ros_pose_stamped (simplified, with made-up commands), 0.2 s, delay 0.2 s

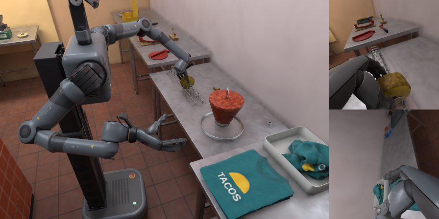R 359 -426 1200, 92 39 8, 38 -82 -42, 96, tips 17 -13 122, 29 106 124, 6 107 125, -18 107 121. L 638 417 906, 41 7 -91, 17 -98 0, 52, tips 17 -12 124, 27 -81 125, 6 -81 124, -16 -81 121. Base. Camera 225 -1040 1775, 13 78 -61, 98 -18 -2
right_pose: {position: {x: 0.3594, y: -0.4256, z: 1.2001}, orientation: {x: -0.677, y: 0.011, z: -0.673, w: 0.296}}
right_gripper: {position: 0.0960}
right_thumb: {thumb_x: 0.0168, thumb_y: -0.0127, thumb_z: 0.1219}
right_index: {index_x: 0.0291, index_y: 0.1059, index_z: 0.1235}
right_middle: {middle_x: 0.0056, middle_y: 0.1070, middle_z: 0.1246}
right_ring: {ring_x: -0.0180, ring_y: 0.1068, ring_z: 0.1211}
left_pose: {position: {x: 0.6377, y: 0.4168, z: 0.9065}, orientation: {x: -0.973, y: -0.085, z: -0.213, w: 0.019}}
left_gripper: {position: 0.0523}
left_thumb: {thumb_x: 0.0170, thumb_y: -0.0121, thumb_z: 0.1240}
left_index: {index_x: 0.0266, index_y: -0.0808, index_z: 0.1246}
left_middle: {middle_x: 0.0056, middle_y: -0.0808, middle_z: 0.1243}
left_ring: {ring_x: -0.0156, ring_y: -0.0805, ring_z: 0.1214}
base: {forward: 0.0000, left: 0.0000, turn_left: 0.000}

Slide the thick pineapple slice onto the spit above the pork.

right_pose: {position: {x: 0.3597, y: -0.4257, z: 1.2000}, orientation: {x: -0.677, y: 0.011, z: -0.674, w: 0.296}}
left_pose: {position: {x: 0.6407, y: 0.4177, z: 0.9003}, orientation: {x: -0.973, y: -0.085, z: -0.214, w: 0.019}}
left_gripper: {position: 0.0516}
left_thumb: {thumb_x: 0.0172, thumb_y: -0.0121, thumb_z: 0.1240}
left_index: {index_x: 0.0265, index_y: -0.0806, index_z: 0.1252}
left_middle: {middle_x: 0.0056, middle_y: -0.0800, middle_z: 0.1251}
left_ring: {ring_x: -0.0156, ring_y: -0.0807, ring_z: 0.1214}
